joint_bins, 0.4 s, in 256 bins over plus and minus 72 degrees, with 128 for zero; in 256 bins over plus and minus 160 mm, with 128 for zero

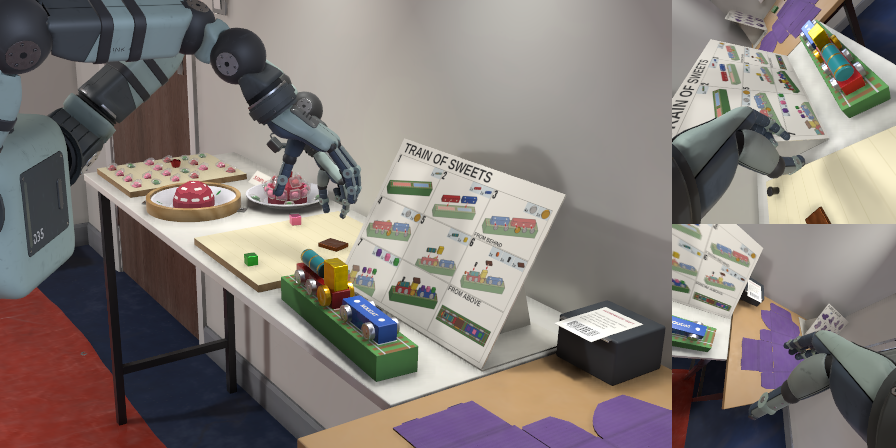R joints 152 11 49 88 55 -26 -14, 550 -88 328, 0 0 -100, 100 0 0, 81, tips 13 -10 103, 18 89 104, 3 90 105, -11 90 102. L joints 141 26 -35 87 -45 -28 -47, 508 419 134, -3 2 -100, -83 56 3, 17, tips 13 -19 104, 13 -59 105, 5 -36 62, -8 -34 55. Torso joints 625. Base. Camera 729 -1238 685, -12 94 -33, 99 13 1

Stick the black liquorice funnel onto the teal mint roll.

128 128 128 128 128 128 128 255 128 128 128 128 128 128 128 128 128 128 128 128 109 146 140 94 139 127 147 54 128 128 128 128 128 128 128 128 128 128 128 128 128 128 128 128
